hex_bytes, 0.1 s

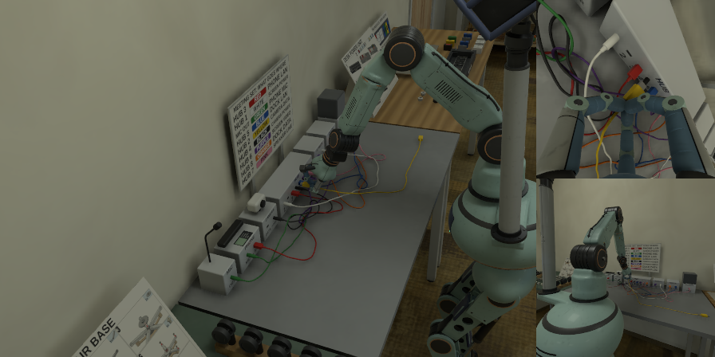R 52 1087 1577, -42 85 31, 16 -26 95, 0, tips 0 -8 133, 6 3 130, -6 6 134. Base. Camera 1977, -5 55 83, 100 9 0

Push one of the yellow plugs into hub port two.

82779B87782081A7D5FFF800800800800800800800800800800800800
